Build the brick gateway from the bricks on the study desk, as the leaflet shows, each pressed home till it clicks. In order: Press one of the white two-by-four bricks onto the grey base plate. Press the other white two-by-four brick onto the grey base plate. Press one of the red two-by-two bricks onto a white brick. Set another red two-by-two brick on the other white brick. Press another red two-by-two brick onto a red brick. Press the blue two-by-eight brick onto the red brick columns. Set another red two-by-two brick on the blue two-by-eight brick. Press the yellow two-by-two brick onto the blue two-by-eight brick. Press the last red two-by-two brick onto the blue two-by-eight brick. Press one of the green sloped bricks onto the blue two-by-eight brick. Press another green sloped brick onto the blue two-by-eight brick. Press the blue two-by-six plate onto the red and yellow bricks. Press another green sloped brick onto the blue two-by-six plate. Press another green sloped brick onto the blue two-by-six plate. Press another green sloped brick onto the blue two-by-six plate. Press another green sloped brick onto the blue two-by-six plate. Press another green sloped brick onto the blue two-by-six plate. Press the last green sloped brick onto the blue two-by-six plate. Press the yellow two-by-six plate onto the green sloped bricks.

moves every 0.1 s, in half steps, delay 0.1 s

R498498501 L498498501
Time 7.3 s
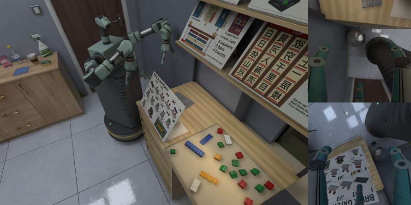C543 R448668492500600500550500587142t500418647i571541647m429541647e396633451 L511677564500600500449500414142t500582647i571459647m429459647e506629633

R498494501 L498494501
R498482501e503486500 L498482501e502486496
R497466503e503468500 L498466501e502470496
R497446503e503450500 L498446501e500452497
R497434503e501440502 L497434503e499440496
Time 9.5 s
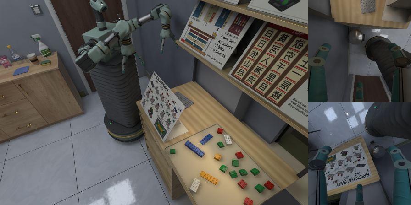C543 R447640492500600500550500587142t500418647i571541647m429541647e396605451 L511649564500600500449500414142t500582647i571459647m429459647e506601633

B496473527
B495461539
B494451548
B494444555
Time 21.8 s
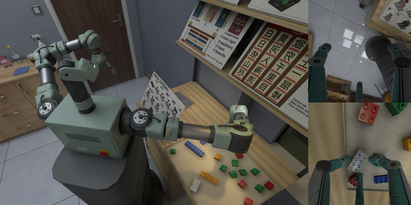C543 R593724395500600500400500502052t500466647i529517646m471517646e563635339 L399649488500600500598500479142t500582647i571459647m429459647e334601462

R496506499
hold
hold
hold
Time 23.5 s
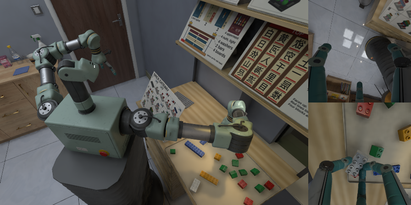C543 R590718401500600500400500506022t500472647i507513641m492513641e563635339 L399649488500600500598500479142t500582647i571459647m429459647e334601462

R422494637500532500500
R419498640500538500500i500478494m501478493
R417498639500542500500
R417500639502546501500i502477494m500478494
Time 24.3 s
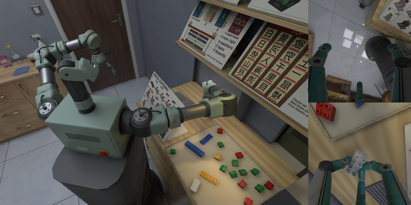C543 R565718446500600500413500549022t500470647i508511641m492511642e563630378 L399649488500600500598500479142t500582647i571459647m429459647e334601462

R417500641500546500500
R417498639502542501500
R419498634502538501500
R425498621502532501500t500529486i488482488m512482488
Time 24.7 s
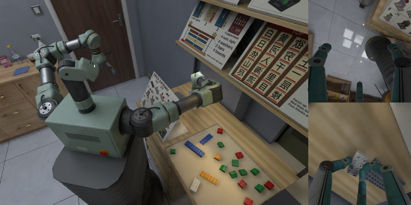C543 R552719469500600500428500569022t500472647i506513641m493513641e555632401 L399649488500600500598500479142t500582647i571459647m429459647e334601462

R434500607502524501500
R449508580502516501500
R466518552
R483524526501504498500
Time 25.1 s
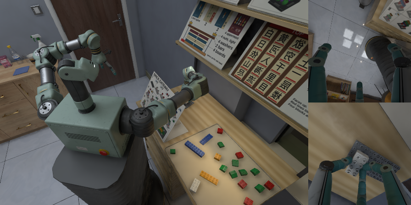C543 R542719486499600500438499578022t500472647i506513641m493513641e543635418 L399649488500600500598500479142t500582647i571459647m429459647e334601462

hold
hold
hold
hold
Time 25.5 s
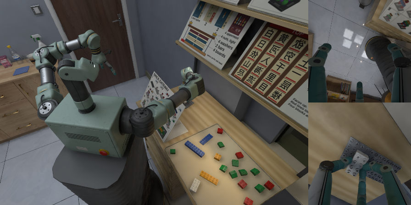C543 R541722489500600500438500579022t500472647i506513641m493513641e540638422 L399649488500600500598500479142t500582647i571459647m429459647e334601462

hold
hold
Ri489481488m511481488
R499496496
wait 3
R496480499
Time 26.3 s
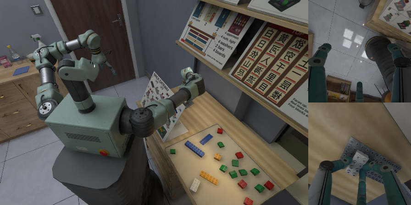C543 R541722489500600500438500579022t500472647i506513641m493513641e540638422 L399649488500600500598500479142t500582647i571459647m429459647e334601462

R491466503
R479474520492500498500
R467496536487500494500
R465520537487498494500
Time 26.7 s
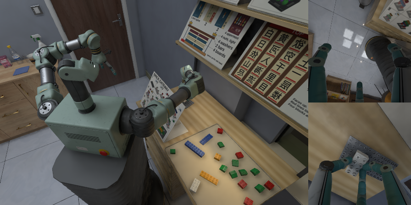C543 R540719490500600499438501579022t500472647i506513641m493513641e539636423 L399649488500600500598500479142t500582647i571459647m429459647e334601462

R472532527m510481489
R486528512
R493514502
R497504495500500500500i490480489
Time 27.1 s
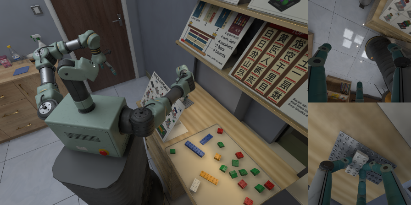C543 R536724495503600494438507578022t500472647i506513641m493513641e529641431 L399650488500600499598500479142t500582647i571459647m429459647e334601462

hold
hold
R499496497
hold
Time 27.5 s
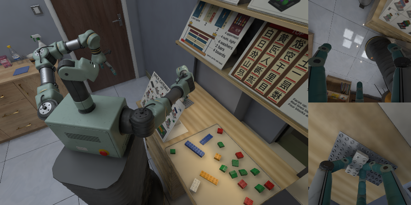C543 R536724495503600494438507578022t500472647i506513641m493513641e528641432 L399649488500600500598500479142t500582647i571459647m429459647e334601462

hold
hold
R507496483
R518496470501502498500
R524498464m509480490
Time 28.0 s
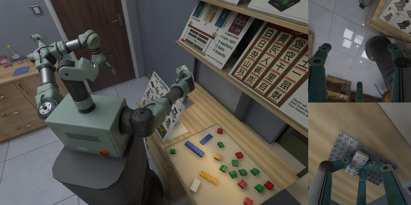C543 R536724495503600494438507578022t500472647i506513641m493513641e528641432 L399649488500600500598500479142t500582647i571459647m429459647e334601462

R524498464501502498500
R517498474
hold
hold
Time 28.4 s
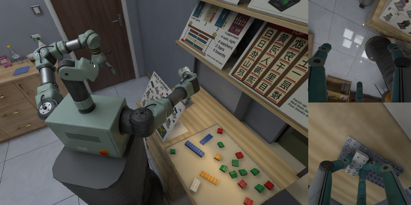C543 R540725490504600494439507579022t500471647i506513641m493513641e534640427 L399649488500600500598500479142t500582647i571459647m429459647e334601462

hold
R499498496501500498500
R500502494
hold
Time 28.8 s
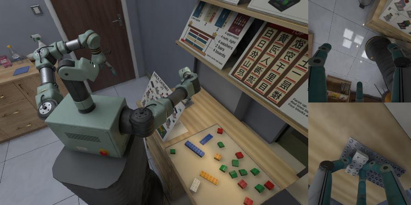C543 R540725489504600494439507579022t500471647i506513641m493513641e535640426 L399649488500600500598500479142t500582647i571459647m429459647e334601462

R499502496i491480489
R499502497
R499502497
R497502497
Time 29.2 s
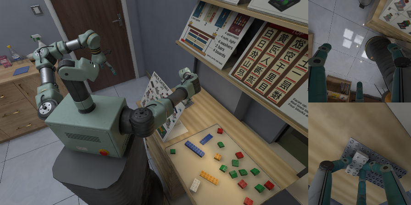C543 R541725489504600494439507579022t500471647i506513641m493513641e535640426 L399649488500600500598500479142t500582647i571459647m429459647e334601462

R497502497
hold
hold
R499496496500498500500i492480490m508480491
R499492497
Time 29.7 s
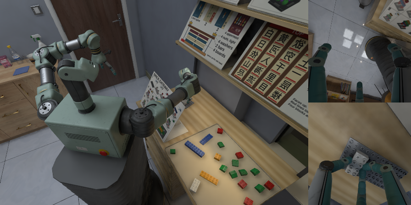C543 R541726489504600494439507579022t500471647i506513641m493513641e535640426 L399649488500600500598500479142t500582647i571459647m429459647e334601462

R497490497
hold
R497494497
R497498497
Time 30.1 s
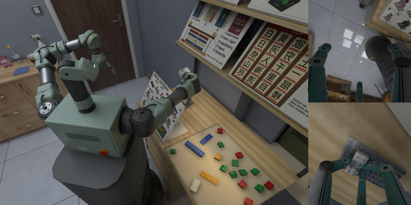C543 R540725489504600494438507578022t500471647i506513641m493513641e535640426 L399649488500600500598500479142t500582647i571459647m429459647e334601462

R497500497
R497502497
R499502497
R499502497
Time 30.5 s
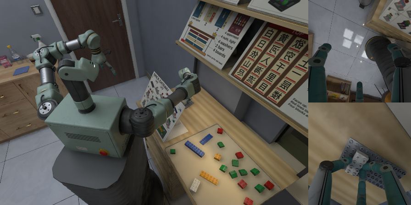C543 R540726489504600494438507578022t500471647i506513641m493513641e535640426 L399649488500600500598500479142t500582647i571459647m429459647e334601462

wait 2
R499496497
R499492497t500530485i493479490m507480491
hold
R499490497
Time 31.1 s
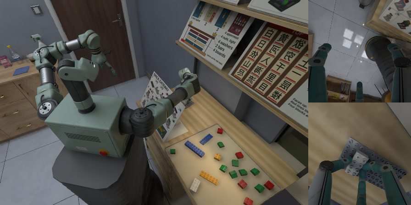C543 R540726489504600494438507578022t500471647i506513641m493513641e535640426 L399649488500600500598500479142t500582647i571459647m429459647e334601462

R499494497
R499496497
R499500497
R497502497
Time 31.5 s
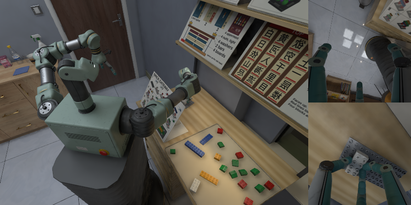C543 R540725489504600494438507578022t500471647i506513641m493513641e535640426 L399649488500600500598500479142t500582647i571459647m429459647e334601462

R497502497
R497502497
hold
hold
R499508497
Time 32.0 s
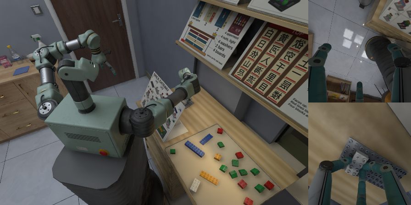C543 R540726489504600494438507578022t500471647i506512641m493512641e535641426 L399649488500600500598500479142t500582647i571459647m429459647e334601462

R499516497i494479490m506480491
R499524496
R499528496
R499528496500500500500t500531486i488485489m513485489
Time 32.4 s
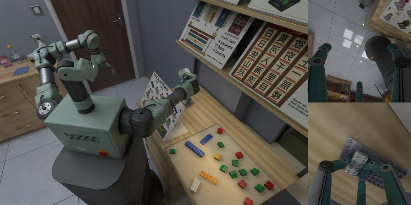C543 R540727489505600495438507579021t500470647i506511640m493511641e534641427 L399649488500600500598500479142t500582647i571459647m429459647e334601462

hold
R499510496
R499500496
R499498496
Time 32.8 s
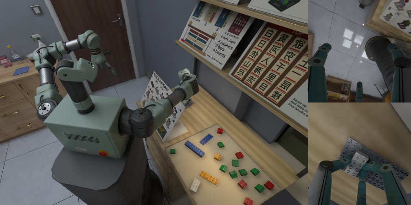C543 R540727489505600494439508579022t500471647i506512640m494512640e533642427 L399649488500600500598500479142t500582647i571459647m429459647e335601462

hold
R497498495
hold
hold
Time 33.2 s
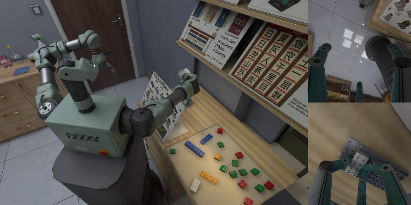C543 R540727489505600494439508579022t500471647i506513640m494513641e534641427 L399649488500600500598500479142t500582647i571459647m429459647e334601462

hold
R500498479
R505498459502502501500
R511498439502506501500
R516498425502508501500
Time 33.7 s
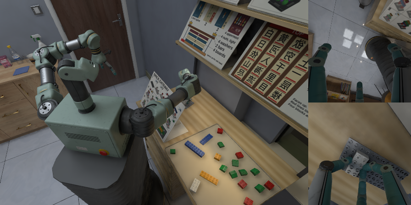C543 R540727487505600494438508578022t500472646i506513640m494513641e537641425 L399649488500600500598500479142t500582647i571459647m429459647e334601462

R516498419500510500500
R514498416499510502500
R514498416499510502500
R514498416499512502500
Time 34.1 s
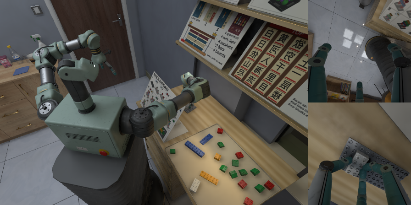C543 R543727475505600495442507581022t500472646i506513640m494513641e546638414 L399649488500600500598500479142t500582647i571459647m429459647e334601462

R514498418500512500500
R514498418500512500500
R514498418500512500500
R514498416499512502500
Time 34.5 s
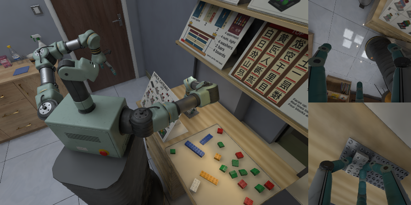C543 R546727462504600494448507585022t500472646i506513640m494513641e554636403 L399649488500600500598500479142t500582647i571459647m429459647e334601462

R514498416499512502500
R514498418500512500500
R514498418500510500500
R513498422500508500500e521494435
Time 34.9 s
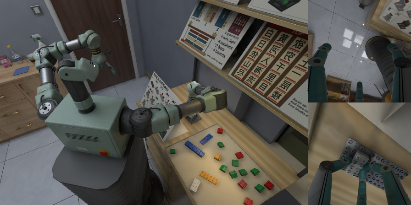C543 R548727449503600494453507588022t500472646i506513640m494513641e559636391 L399649488500600500598500479142t500582647i571459647m429459647e334601462

R512498430500506500500e517494442
R510498444500504500500e512494458
R505498464
hold
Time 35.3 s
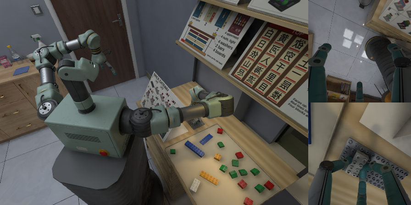C543 R551727438503600494457507590022t500472646i506513640m494513641e562634380 L399649488500600500598500479142t500582647i571459647m429459647e334601462

hold
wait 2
Rt500525489i489489492m511489491
Rt500512495i502497499m499497499
Rt500496499i518506505m482506504
